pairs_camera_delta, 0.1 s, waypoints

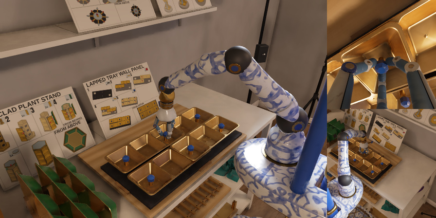R 12 117 1258, -1 86 50, 98 12 -18, 24, tips 0 -20 146, 18 8 146, -16 11 146. Base. Camera 810, 1 -87 -50

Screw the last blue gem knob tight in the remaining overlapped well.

position x=+1 y=+0 z=+1 rotation rx=+0.0 ry=+19.7 rz=+10.9 grip=-14 thumb thumb_x=+0 thumb_y=+15 thumb_z=-7 index index_x=-23 index_y=-8 index_z=-12 middle middle_x=+16 middle_y=-15 middle_z=-11 | base forward=+0 left=+0 turn_left=+0.0
